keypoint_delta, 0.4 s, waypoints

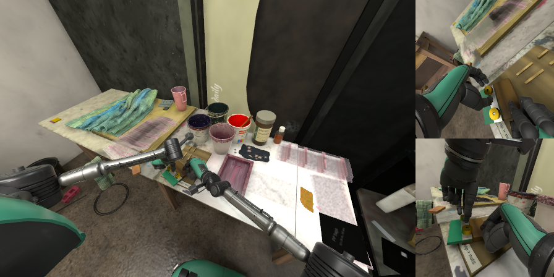R -130 563 386, -67 69 28, -17 -51 84, 0, tips 21 44 80, 17 51 125, 6 44 75, -10 40 66, -22 38 60. L -201 543 388, 2 100 0, 83 -1 -56, 34, tips 15 -22 125, 24 -71 125, 6 -72 125, -10 -40 66, -21 -39 60. Base. Camera 596, -3 69 73, 100 4 0

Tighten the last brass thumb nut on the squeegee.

R501507500501503497501503498t500500500i500500499m500500500r500500500l500500500 L500506502488500507512500490t500494500i500510500m500507500r500500500l500500500 B500500500
